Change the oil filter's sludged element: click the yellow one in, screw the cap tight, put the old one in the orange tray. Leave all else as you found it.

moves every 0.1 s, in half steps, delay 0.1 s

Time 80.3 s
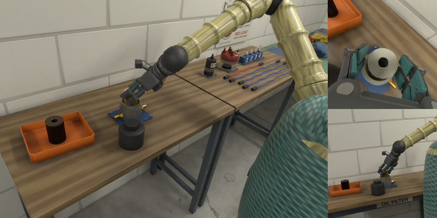C533 R481616450437575519530500595093e612524496

R500500500500500500519
hold
R504490498
R512472495
R519452491499500497500
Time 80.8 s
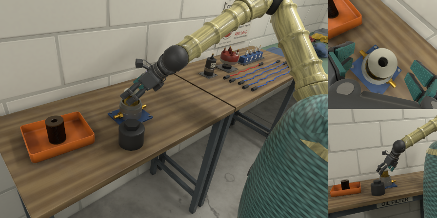C533 R482614449437575519530500595112e612524496

R525436482499498495500e535474488
R521446468496496486500e516476484
R512472452496492475500e484480476
R502494438494490466500e455488474
R496502432494490464500e440498476
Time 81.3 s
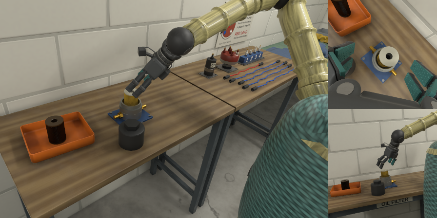C533 R487603439450585514525499597112e614517491

R497504433494488464500e433504479
R499508434492488463500
R499508434491490464500
R496506435493490465500
R498504441494490466500
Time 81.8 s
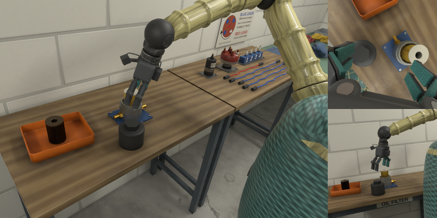C533 R487604423477597505515499599112e599519486

R498504448494490471500
R499504458495492476500
R500502468497494482500
R499502478497498489500
hold
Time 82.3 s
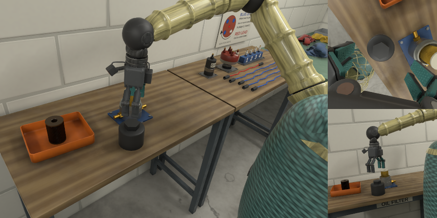C533 R486605411500600500508500600112e583522479

R501500498
hold
hold
R499518502
R499536502
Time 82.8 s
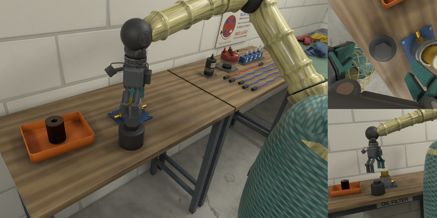C533 R486605410500600500508500600112e583522478

R497554501
R498564499
R501566498
R500562500500500500500
R500552500
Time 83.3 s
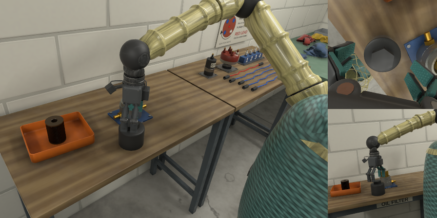C533 R486622411500600500508500600112e577528480

R500540500
R500530500
R501524498
hold
R498504499
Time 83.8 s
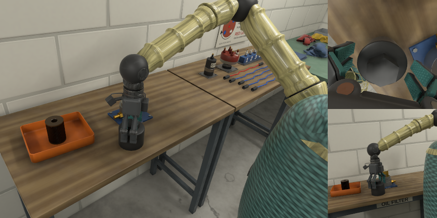C533 R486630411500600500508500600112e575531481

hold
R500500500
R500498500500500500464
hold
hold
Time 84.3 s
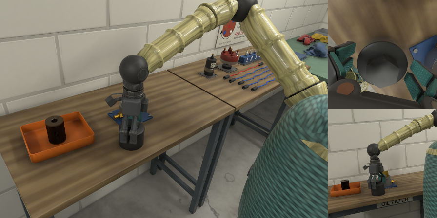C533 R486630411500600500508500600094e575531480

hold
R500498500500496500500
R500488500500478500500
R500474500500458500500
R500462500500432500500
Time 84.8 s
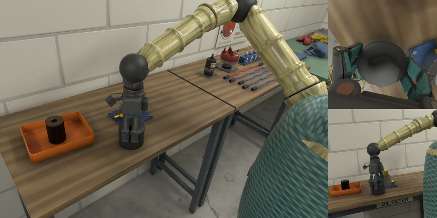C533 R486628411500600500491500600089e575532482

R501450498500412500500
R500436500500404500500
R500422500500404500500
R500416504500404500500
R497416512500402500500
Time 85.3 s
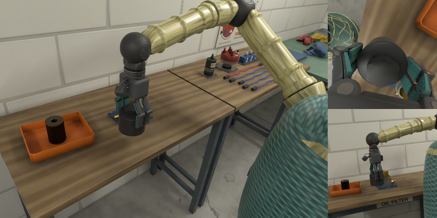C533 R486612411500600500423500564089e577537487

R496426530501402498500
R494440550501406498500
R492464565500410500500
R490482576500410500500
R491494578500412500500
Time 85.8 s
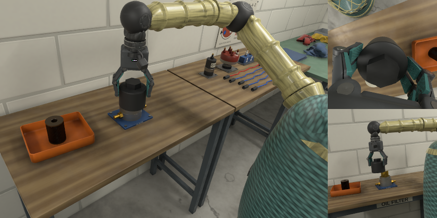C533 R484596423500600500402500481089e580544494

R491498578500412500500
R491498574502410501500
R494500566502408501500
R494502554502414501500
R495504544502432501500
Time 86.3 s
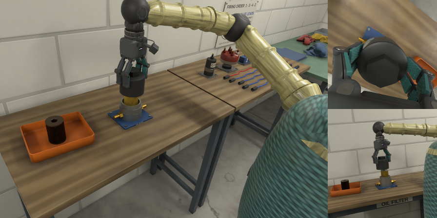C533 R482596445500600499456499410089e585558504

R495506532501456498500
R498510520501480498500
R498512511
hold
hold
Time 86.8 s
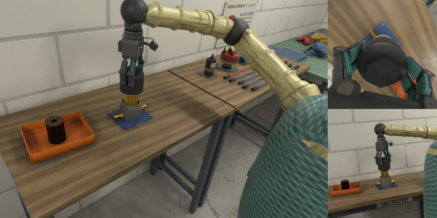C533 R481598450501600500475500403089e585562506

hold
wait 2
R499498497
hold
R501498498
hold
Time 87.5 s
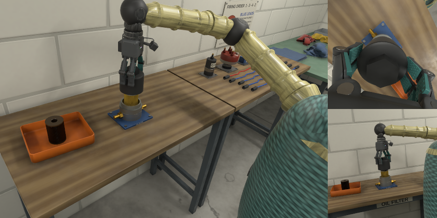C533 R481598450500600500475500403089e585561506

hold
R498508499
R498520499e497518505
R500532500
R500540500
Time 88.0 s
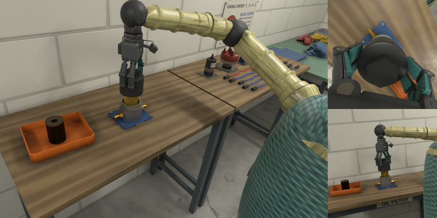C533 R481602450500600500475500403089e585564507

R501540498
R499536497
R500526500
R500518500
R501512498
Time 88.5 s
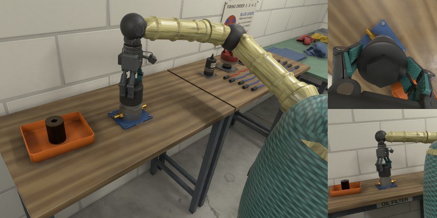C533 R481611450500600500475500403089e585568508

R499512497
R500510500
R500508500
R500506500
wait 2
R500506500500524500500
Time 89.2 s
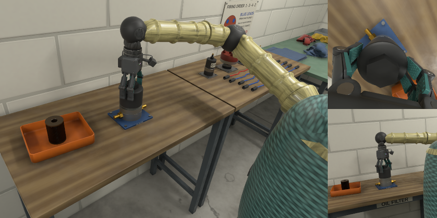C533 R481613450500600500475500403089e585569509

R500506500500552500500
R500506500500578500500
R500506500500594500500e506482497
R500506500500600500500
R500506500500602500500
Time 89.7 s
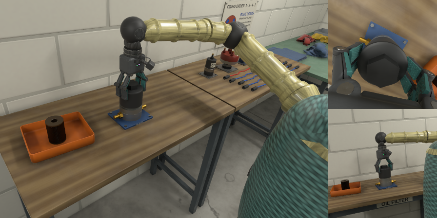C533 R481613450500600500423500436089e586564507

R500506500500602500500e506476494
R500504500500604500500
R500504500500606500500
R500504500500606500500e505474491
R500504500501606498500
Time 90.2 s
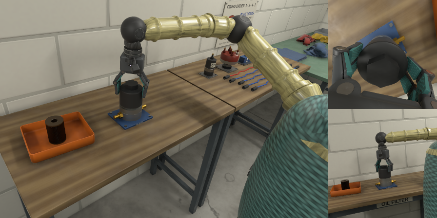C533 R481613450500600499402500518089e588558506

R500504500501606498500
R500504500501608498500
R500504500501608498500e504468486
R500504500501606498500
R500504500500608500500
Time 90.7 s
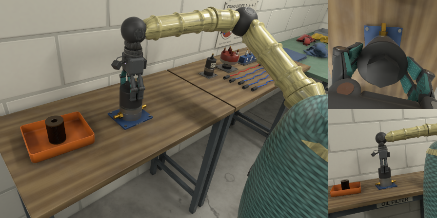C533 R481613450500600500462500593089e589549502

R500504500500608500500
R500502500500608500500
R500502500498608499500
R498502499498606499500e502464478
R500502500500608500500
